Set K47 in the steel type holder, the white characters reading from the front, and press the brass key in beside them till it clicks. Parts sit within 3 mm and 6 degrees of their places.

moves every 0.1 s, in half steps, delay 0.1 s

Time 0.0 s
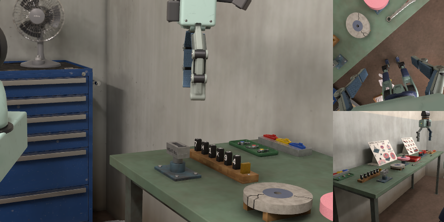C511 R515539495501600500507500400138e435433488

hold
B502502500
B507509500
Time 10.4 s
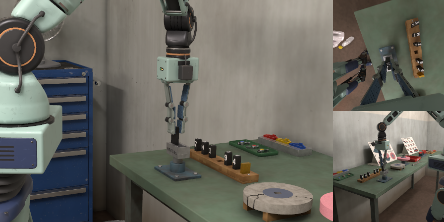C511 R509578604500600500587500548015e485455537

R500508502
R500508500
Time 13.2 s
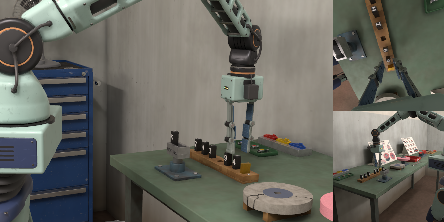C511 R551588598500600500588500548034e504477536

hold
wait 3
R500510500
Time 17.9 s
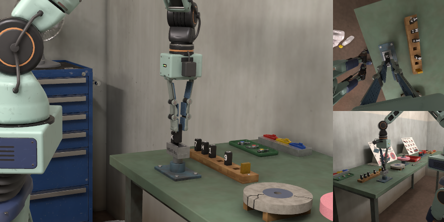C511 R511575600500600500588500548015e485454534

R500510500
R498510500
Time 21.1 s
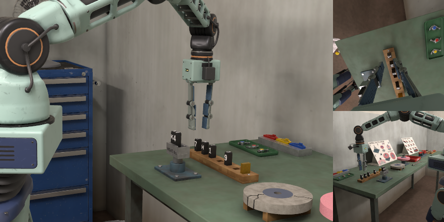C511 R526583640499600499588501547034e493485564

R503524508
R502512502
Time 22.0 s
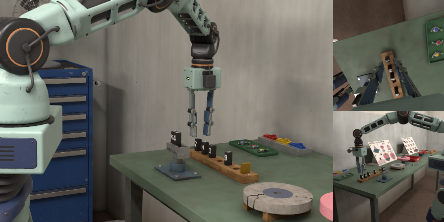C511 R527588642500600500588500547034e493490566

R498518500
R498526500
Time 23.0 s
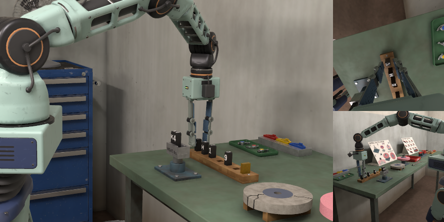C511 R527595642500600500588500547032e493493567

hold
hold
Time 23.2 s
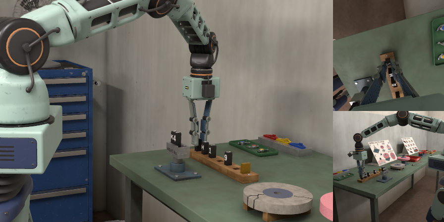C511 R527595642500600500588500547015e493493567

hold
hold
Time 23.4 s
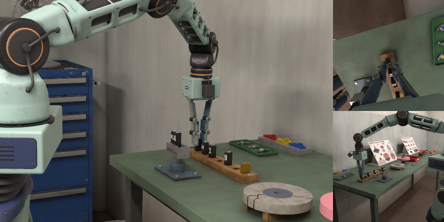C511 R527595642500600500588500547015e493493567

hold
R500484500
R500464500
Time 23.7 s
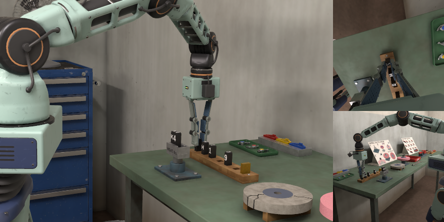C511 R527595642500600500588500547015e493493567

R498438498
R497422492
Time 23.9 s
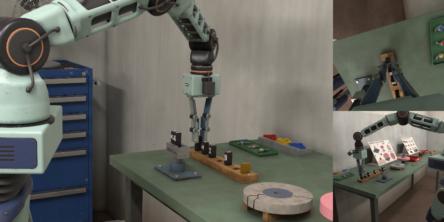C511 R527591642500600500588500547015e493491567

R492418469e499438460
R486424445
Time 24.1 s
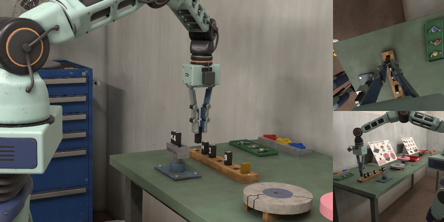C511 R526583641500600500588500547015e492486565

R480436422
R473448412
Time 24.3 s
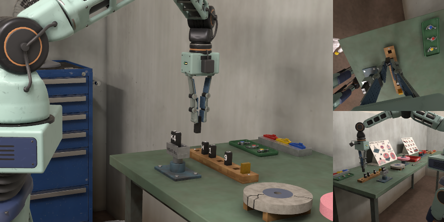C511 R525575636501600500588499547015e492477558

R471460404
R470470397
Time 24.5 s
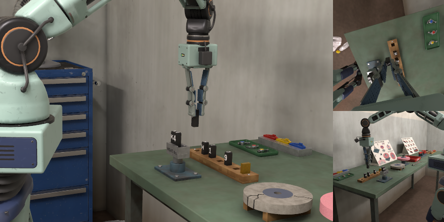C511 R522569626501600501588499548015e491468550

R469480401
R471490406
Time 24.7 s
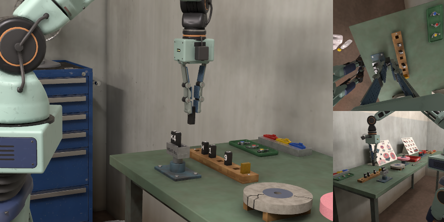C511 R519565615501600501588499548015e488459541

R474502422
R478516440
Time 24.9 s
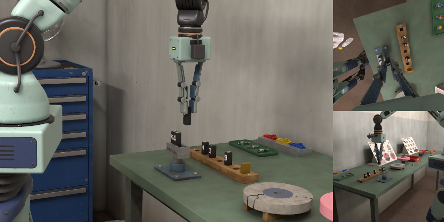C511 R516564605501600501588499548015e484453534

R486534467500498502500
R493546489
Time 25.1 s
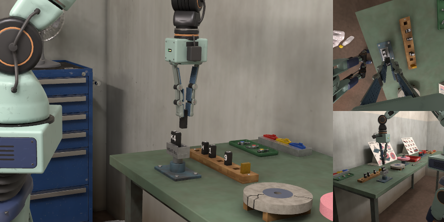C511 R514566598501600500588499548015e482450530

R496542502
R498530506
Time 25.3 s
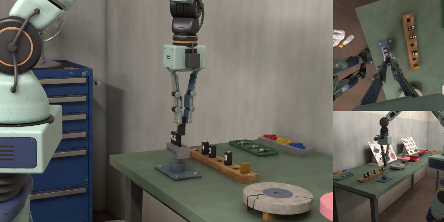C511 R513571597500600500588500548015e483451530

R500514502
hold
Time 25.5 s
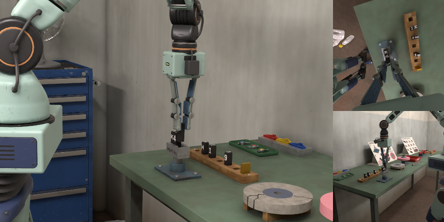C511 R513574597500600500588500548015e485453532

hold
hold
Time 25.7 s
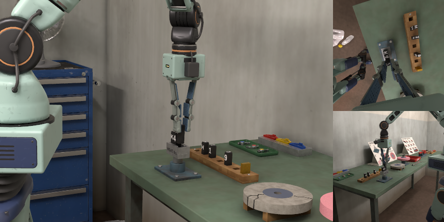C511 R513575597500600500588500548015e485453532

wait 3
R500502500
R498504500
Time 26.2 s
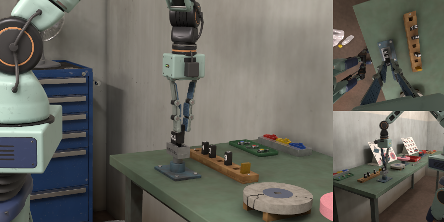C511 R513575597500600500588500548015e485453532

R498508500
R500510500
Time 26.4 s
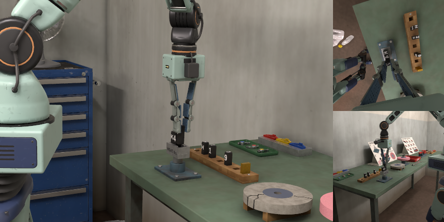C511 R513575597500600500588500548015e485453532

R500510500
R500510502
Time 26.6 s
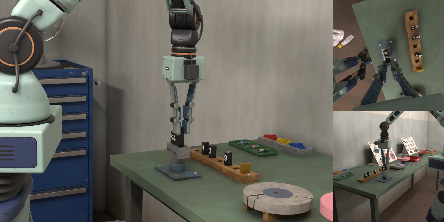C511 R513577597500600500588500548015e485453532

R498510502
R498510504
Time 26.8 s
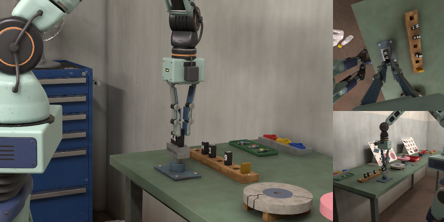C511 R513578597500600500588500548015e486454533

R498510502
R498510502
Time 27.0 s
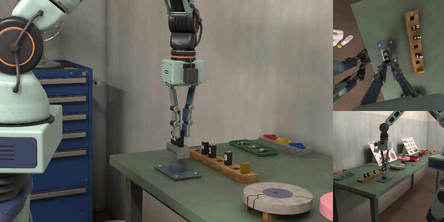C511 R512579598500600501588499548015e486454533

R498508500
R498506500
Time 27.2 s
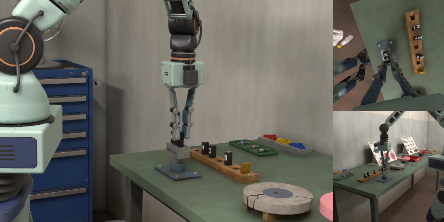C511 R512580598500600500588499548015e487455534

R500506500498500502526
hold
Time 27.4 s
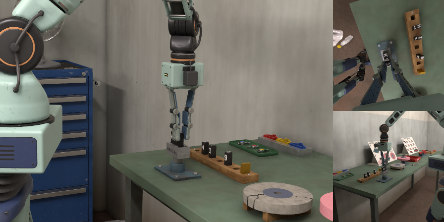C511 R512581598500600500588499548015e487455534

R498500500500500500500
hold
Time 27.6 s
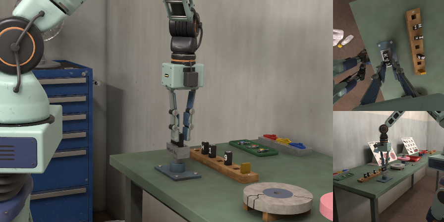C511 R512581598500600500588500548026e487456534

hold
hold
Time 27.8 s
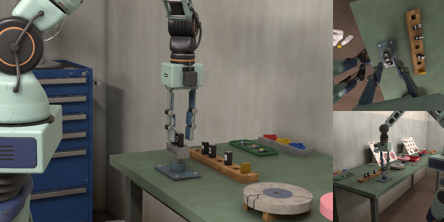C511 R512581598500600500588500548041e487455534

hold
hold
R500484500
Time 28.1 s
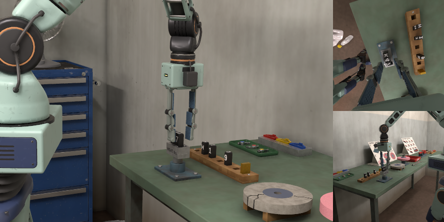C511 R512581598500600500588500548041e487455534

R504466500
R514458497
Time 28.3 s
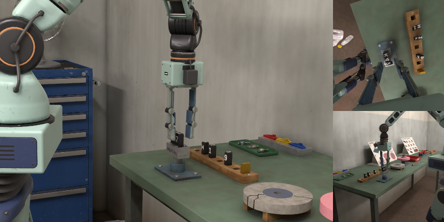C511 R512578598500600500588500548041e486455534

R533464494
R563478489
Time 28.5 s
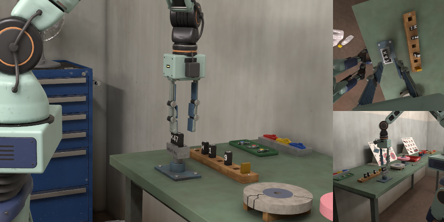C511 R514574597500600500588500548041e485453532

R588492482e537530483
R604506480
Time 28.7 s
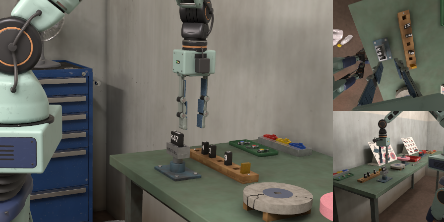C511 R522572596500600500588500548041e487454531

R606518480500502500500
R604532480
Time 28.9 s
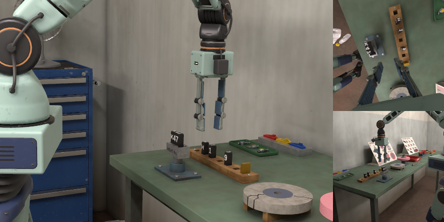C511 R533573594500600500588500548041e492459529

R598542481
R575550486
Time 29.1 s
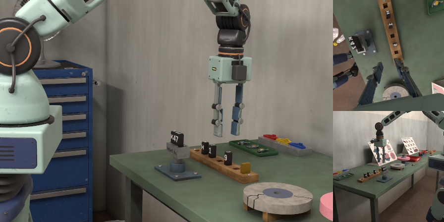C511 R544577592499600500588501547041e497465529

R551552492
R528546496
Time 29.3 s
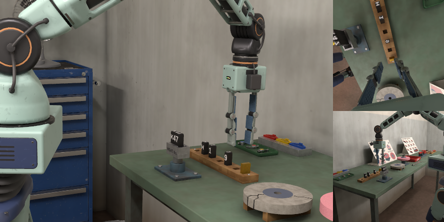C511 R553583590499600500588501547041e504474530

R512532499
R502514500
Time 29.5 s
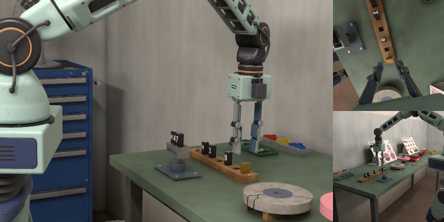C511 R554587590499600500588501547041e505475530

hold
hold
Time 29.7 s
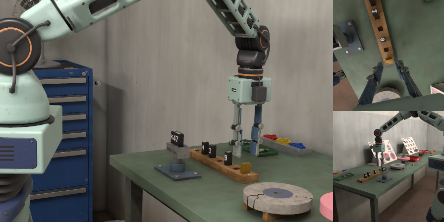C511 R555588590500600500588500547041e505476531

R500500500
hold
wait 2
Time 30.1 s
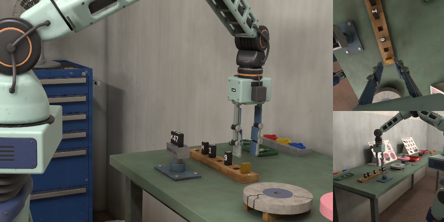C511 R555588590500600500588500547041e505476531

R500512500
R500524500
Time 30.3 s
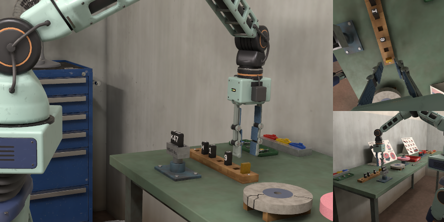C511 R555588590500600500588500547041e505476531

R502534500
R502536500
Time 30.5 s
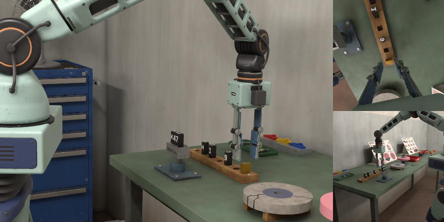C511 R555591590500600500588500547041e505477531

R502530500
R500518502
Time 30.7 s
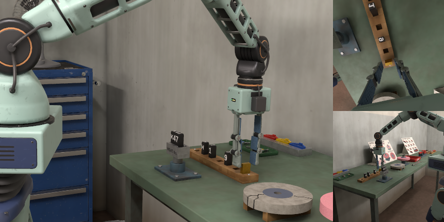C511 R555595590500600500588500547041e506480532

R500508502
hold
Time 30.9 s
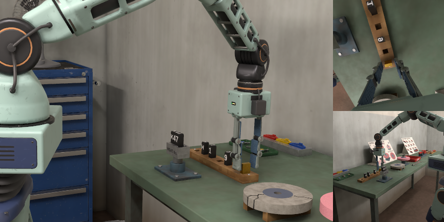C511 R555597590500600500588500547041e507481532

R500500500
R500500500500500500460
hold
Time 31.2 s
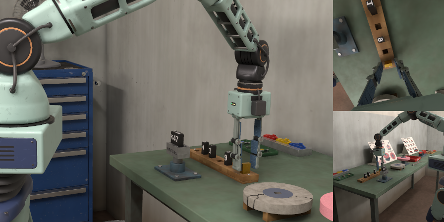C511 R555597590500600500588500547041e507481532

hold
hold
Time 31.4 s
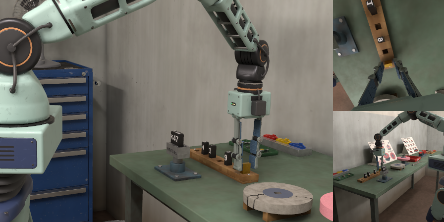C511 R555597590500600500588500547024e507481532

hold
hold
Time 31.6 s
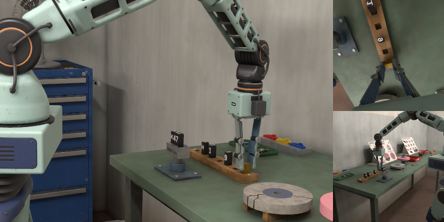C511 R555597590500600500588500547023e507481532

hold
hold
R500486500
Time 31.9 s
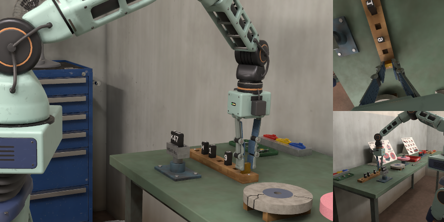C511 R555597590500600500588500547023e507481532

R500468500
R498442500
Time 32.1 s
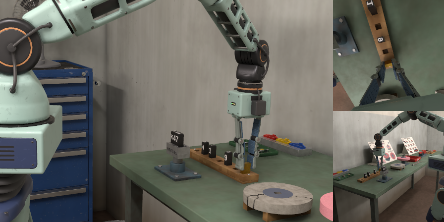C511 R555596590500600500588500547023e507480532

R494426500
R480418500
